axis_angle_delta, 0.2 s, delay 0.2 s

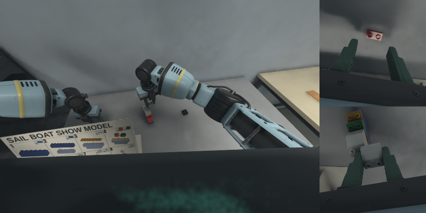R 509 37 132, -1 0 -100, 39 -92 -1, 31. L 445 349 55, 0 0 -100, 6 -100 0, 50. Base. Head -2 54. Camera 141 -3 603, 59 -2 -81, -4 -100 0

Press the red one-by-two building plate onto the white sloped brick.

right position: -1.6 1.0 -0.4; rotation: -1.00 0.03 -0.01 0.5; gripper: 0.0
left position: 0.7 0.0 -2.4; rotation: 0.75 0.63 -0.21 0.1
base: 0.0 0.0 0.0
head: 0.1 0.0
